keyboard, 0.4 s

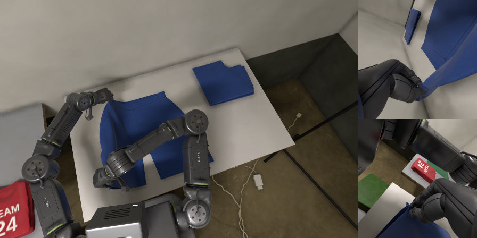R -270 862 93, 1 100 -7, -97 -1 -26, 0, tips 13 30 104, 18 42 105, 3 43 107, -11 38 102, -24 40 92. L -349 945 519, -17 89 42, -92 1 -39, 0, tips 13 -33 104, 17 -46 105, 3 -42 106, -11 -39 103, -23 -39 91. Base. Camera 1080, 1 92 40, 100 -1 0

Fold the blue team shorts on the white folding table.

R> d44 r24 w15 L> d25 r15 w9 i1
